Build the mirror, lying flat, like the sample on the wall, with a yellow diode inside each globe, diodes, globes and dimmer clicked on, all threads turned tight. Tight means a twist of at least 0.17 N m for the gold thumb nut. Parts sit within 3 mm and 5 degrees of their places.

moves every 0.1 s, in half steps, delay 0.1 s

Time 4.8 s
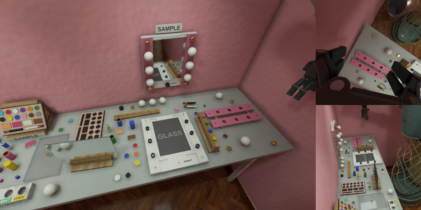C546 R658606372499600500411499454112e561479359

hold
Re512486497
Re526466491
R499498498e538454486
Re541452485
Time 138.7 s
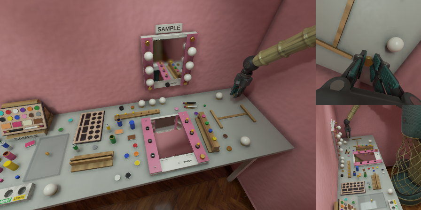C546 R632661436499600501458499591021e662517360

R412464468498454499500e478466504
R400486461500448500500e468480513
R395496458500444500500e461486517
R396498460500444500500e459490517
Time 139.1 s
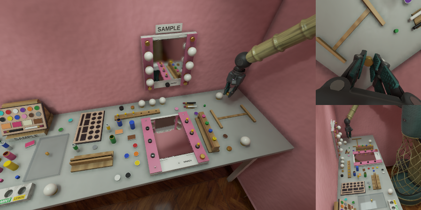C546 R613655429500600501429500570021e658508361

R398500460498446501500e455494518
R398500460498446501500e453494519
R398498460500444500500e449494520
R395498458501444502500e447494519
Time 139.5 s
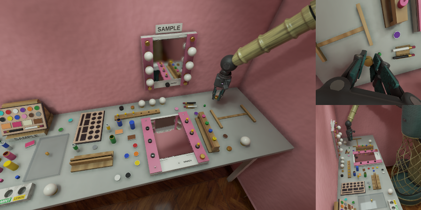C546 R591655420500600500406500535021e648506365

R395498458501446502500e443498520
R396498460500446500500e441498518
R398498460498446501500e439504519
R398500460498444501500e438504517
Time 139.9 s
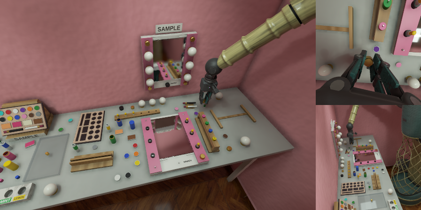C546 R568655412500600500400500494021e635505369

R398500460501444502500e436504515
R402504460501446502500e433506514
R421514468500454500500e444516513
R444524478500466500500e458522512
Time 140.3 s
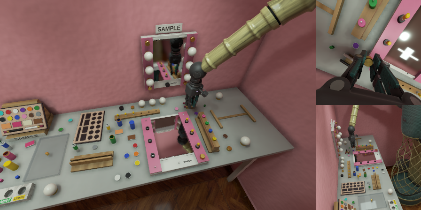C546 R547656403500600500411500455021e620506373

R468532488501482502500e470528510
R481538493e475528509
R491534496e481526507
R495528497500500500500e485516504
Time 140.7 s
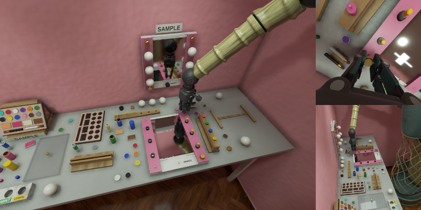C546 R540663401500600500417500445021e612512375

R498518499e490512503
R499514498
hold
R499502498
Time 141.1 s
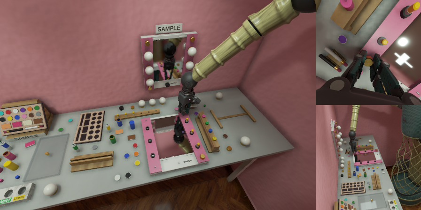C546 R540668401500600500417500445021e610515376

hold
hold
hold
R500500500e513510501
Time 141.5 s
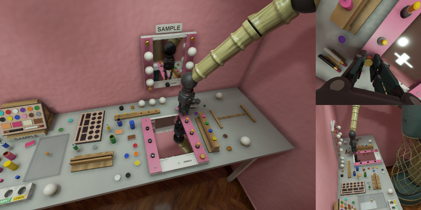C546 R540668401500600500417500445021e610515376

Re535526501
Re552542500
Re558550499
Re557552497
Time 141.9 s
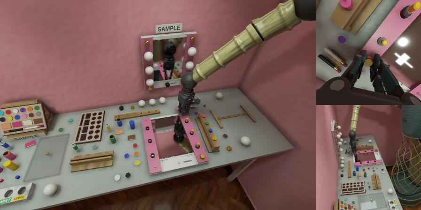C546 R540668401500600500417500445021e616520376

R499500498e553552496
Re546550494
Re543552492
R499500498
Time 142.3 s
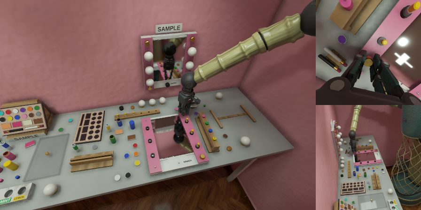C546 R540668401500600500417500445021e627531375

hold
hold
hold
hold
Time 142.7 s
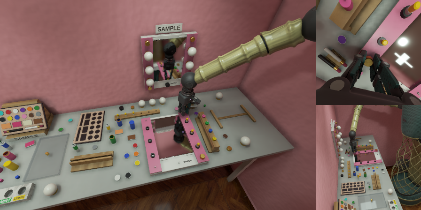C546 R540668401500600500417500445021e630535374

hold
R500508500
R501516498
R501518498
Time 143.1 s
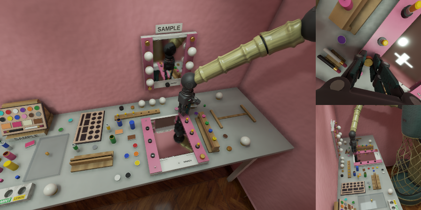C546 R540669401500600500417500445021e630535375

R499512498
R499512498
hold
hold
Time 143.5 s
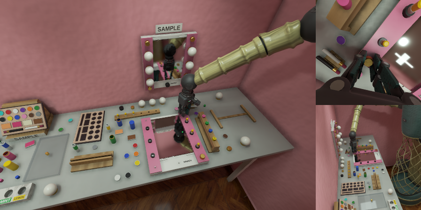C546 R540670401500600501417500445021e629536375

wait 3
R500506500
R500500500
hold
R498498499
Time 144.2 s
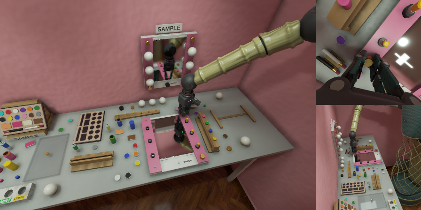C546 R540670401500600500417500445021e630536375

hold
hold
R500502500
R500504500
R500508500
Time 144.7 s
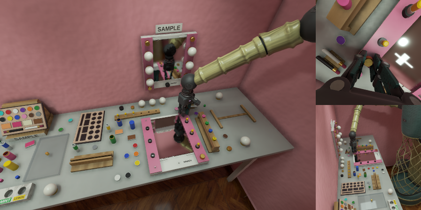C546 R540670401500600500417500445021e630536375

R500512500
hold
hold
hold
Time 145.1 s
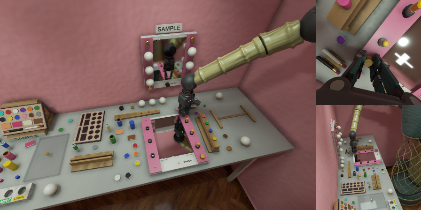C546 R540670401500600500417500445021e629536375

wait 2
R500506500
R500500500
R500498500
hold
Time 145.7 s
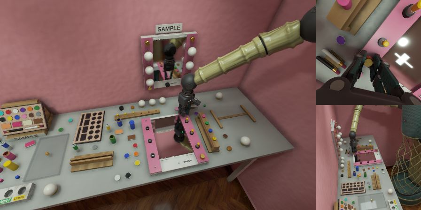C546 R540670401500600500417500445021e630536375

hold
R499502498
R499504498
R500508500
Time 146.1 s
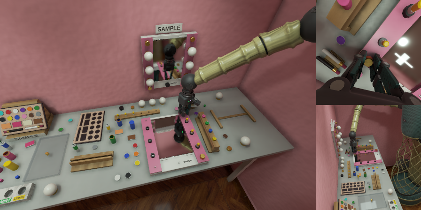C546 R540670401500600500417500445021e630536375

R500510500
hold
hold
hold
hold
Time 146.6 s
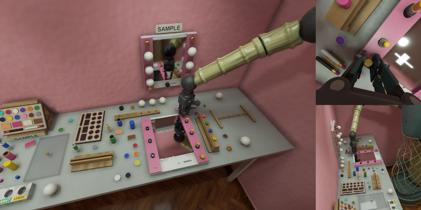C546 R540671401500600500417500445021e629536375

hold
Re492494502
Re474474505
Re465464508
R500506500500512500500e460462507
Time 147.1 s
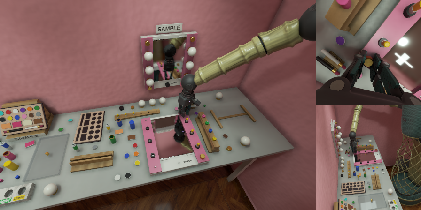C546 R540671401500600500417500445021e627534375

R500504500500550500500e464466506
R500504500500584500500
R500504500500598500500
R500504500500600500500
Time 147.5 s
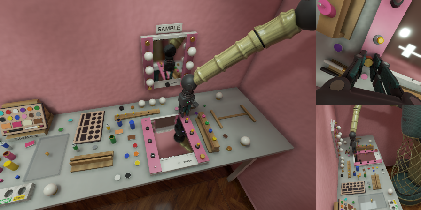C546 R540671400500600500403500475021e621527376

R500504500500602500500
R500504500500602500500
R500504500500602500500
R500504500500602500500
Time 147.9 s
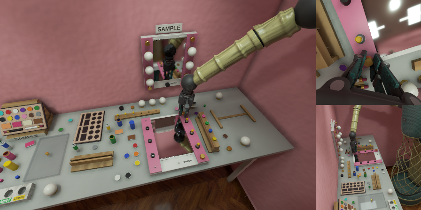C546 R540671400500600500412500548021e620526376

R500504500500602500500
R500504500500602500500e471480502
R500504500500602500500e442456501
R501504502500604500500e438456500
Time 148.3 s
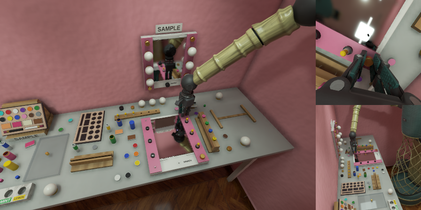C546 R540671400500600501469499595021e616523377

R501504502499606498500
R501504502500606500500
R501504502500606500500
R501504502500606500500
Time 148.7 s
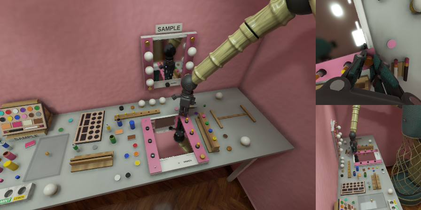C546 R540671400500600500544500590021e607516376

R501504502500608500500e464480497
R501504502500608500500
R501502502500610500500
R501502502500612500500e446476494
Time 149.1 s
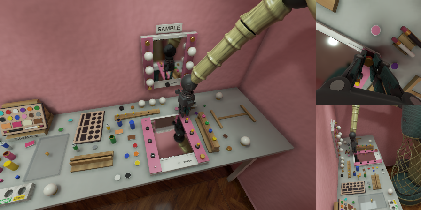C546 R540671400500600500595500531021e600512376

R501502502500612500500
R501502502500612500500
R501502502500612500500
R501502502500612500500e439480488
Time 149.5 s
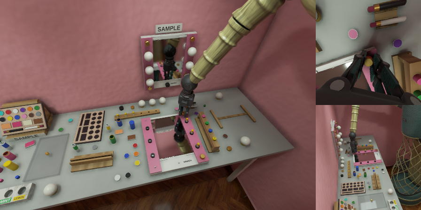C546 R540671400500600500587500451021e589506374

R501502502500612500500
R501502504500610500500
R501502504499612498500
R501502504499612498500e435488482
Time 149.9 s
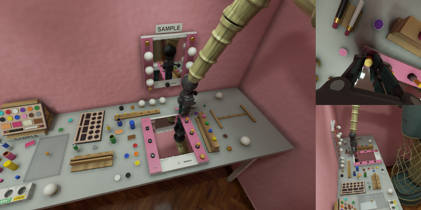C546 R540671400499600500523500403021e577502372

R501500504500606500500
R501500504500570500500
R501500504499528498500
hold
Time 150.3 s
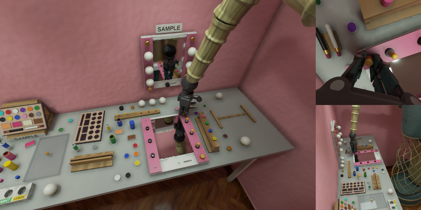C546 R540671400499600500454499411021e567500369

hold
R501500504500500500515
hold
hold
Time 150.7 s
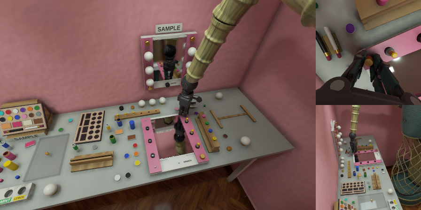C546 R540671400500600500452499412021e566500369

hold
R499500498500480500500
R499500498500438500500
R499500498500406500500
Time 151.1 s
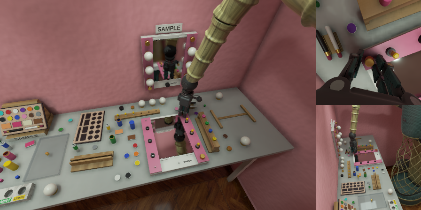C546 R540671401500600500457499410036e567501369

R500500500500396500500
R499500498500396500500
R499500498500394500500
R499500498500394500500e553516512
